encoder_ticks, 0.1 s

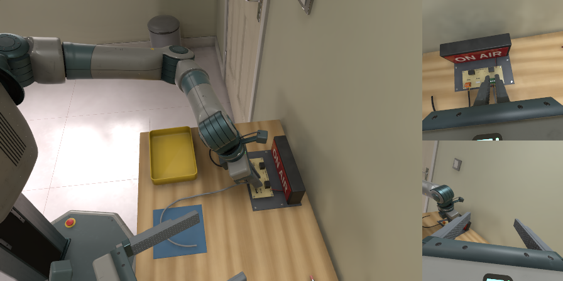R joints 34 20 6 140 -129 82 -11, 606 -191 333, 83 56 -7, 55 -78 29, 128. L joints 73 26 -74 100 -131 95 78, 712 114 53, 44 9 -90, 19 -98 0, 15. Torso joints 629. Camera 617 -364 803, -5 63 -77, 100 7 0
2430,2281,2122,3645,584,2980,1922,128,2878,2339,1202,3182,563,3134,2934,15,629

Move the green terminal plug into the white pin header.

2430,2281,2122,3645,584,2980,1923,128,2869,2394,1210,3220,571,3125,2919,0,629
